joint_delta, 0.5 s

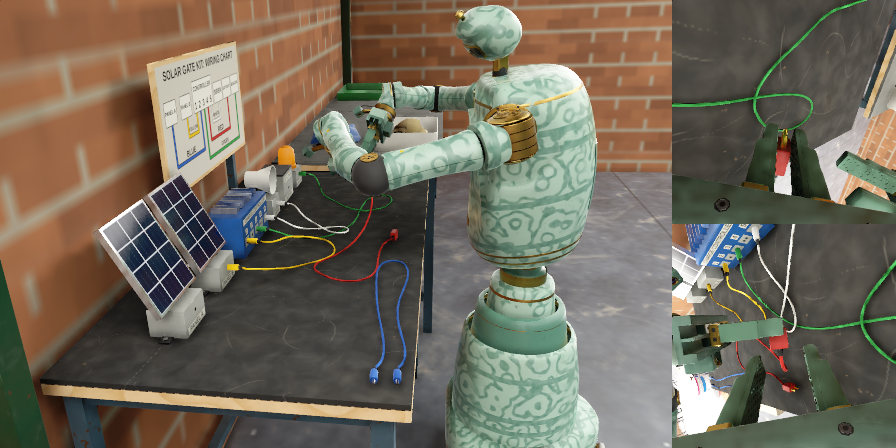R joints 82 62 -66 133 99 -63 96, 451 -114 1022, 34 66 -67, 0 -72 -70, 37. L joints 87 22 -75 93 121 -76 78, 490 -54 976, -10 -65 -76, -11 -75 66, 13. Torso joints 272. Base. Camera 236 1577 1465, 17 -92 -36, -99 -16 -4

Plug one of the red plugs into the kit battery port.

R482465487485447510521500 L484511505535415582569487
